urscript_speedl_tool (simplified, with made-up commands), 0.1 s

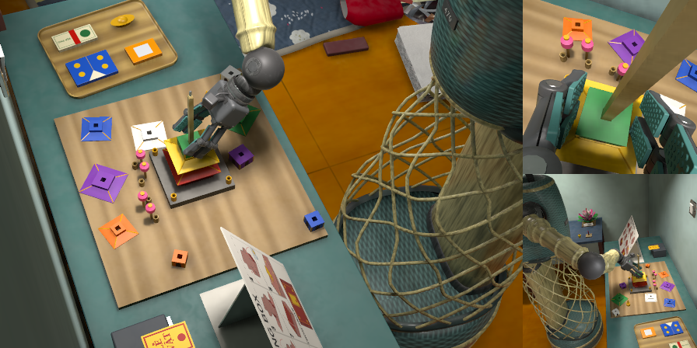R -63 1334 967, -63 73 -26, -38 0 92, 57. Camera 1478, 6 83 55, 100 -7 0

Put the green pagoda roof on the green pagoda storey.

speedl(in_tool([-0.025, 0.002, -0.076, 0.00, 0.00, 0.00]), a=5)
rq_move(124)
